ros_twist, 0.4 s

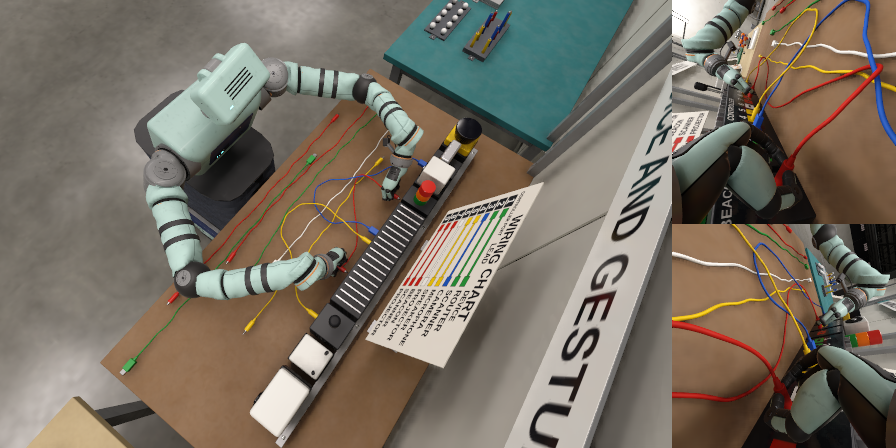R 686 -122 42, 39 3 -92, -7 100 0, 3, tips 16 28 90, 16 48 91, 6 38 52. L 683 165 41, 36 1 -93, -2 100 0, 2, tips 14 -28 90, 15 -48 92, 5 -38 53. Base. Camera 778 -371 1025, -17 33 -93, 81 58 6

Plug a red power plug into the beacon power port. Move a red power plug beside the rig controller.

right_twist: {linear: {x: 0.017, y: 0.000, z: -0.001}, angular: {x: 0.00, y: 0.00, z: 0.00}}
right_gripper: {position: 0.000}
right_thumb: {thumb_x: 0.000, thumb_y: 0.000, thumb_z: 0.000}
right_index: {index_x: 0.000, index_y: 0.000, index_z: 0.000}
right_middle: {middle_x: 0.000, middle_y: 0.000, middle_z: 0.000}
left_twist: {linear: {x: 0.017, y: 0.001, z: -0.001}, angular: {x: -0.01, y: 0.01, z: 0.00}}
left_gripper: {position: 0.000}
left_thumb: {thumb_x: 0.000, thumb_y: 0.000, thumb_z: 0.000}
left_index: {index_x: 0.000, index_y: 0.000, index_z: 0.000}
left_middle: {middle_x: 0.000, middle_y: 0.000, middle_z: 0.000}
cmd_vel: {linear: {x: 0.000, y: 0.000}, angular: {z: 0.000}}
